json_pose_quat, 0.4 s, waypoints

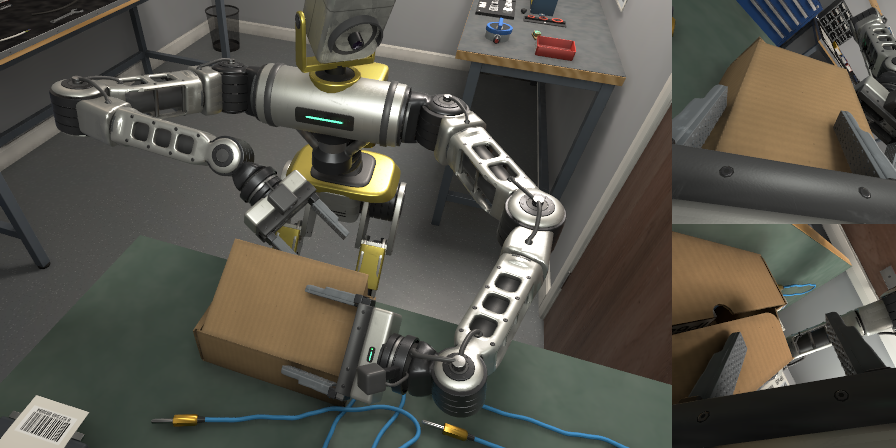R 392 81 981, 31 84 -45, -84 46 27, 74. L 537 97 970, -20 -96 -20, -80 4 59, 100. Base. Camera 874 210 1495, -72 -16 -68, -26 96 4
{"right": {"position": [0.392, 0.081, 0.981], "rotation": [0.380, -0.371, 0.766, 0.363], "gripper": 0.074}, "left": {"position": [0.537, 0.097, 0.970], "rotation": [0.593, 0.655, -0.412, 0.222], "gripper": 0.100}, "base": [0.000, 0.000, 0.000]}

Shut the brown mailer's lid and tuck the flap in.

{"right": {"position": [0.386, 0.082, 0.972], "rotation": [0.363, -0.364, 0.771, 0.375], "gripper": 0.075}, "left": {"position": [0.531, 0.098, 0.962], "rotation": [0.565, 0.640, -0.452, 0.258], "gripper": 0.097}}
